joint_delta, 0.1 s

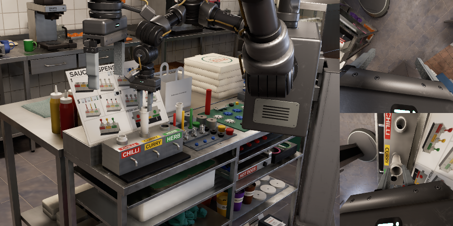R joints 106 16 -115 96 -68 13 -92, 540 -140 226, 0 0 -100, 99 -16 0, 30. L joints -6 142 9 102 -75 50 117, 387 502 523, 0 0 -100, 0 100 0, 110. Torso joints 920. Base. Camera 23 1252 746, 27 -90 -34, -95 -30 3

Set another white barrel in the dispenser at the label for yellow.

R495500498500503495500494 B500500500
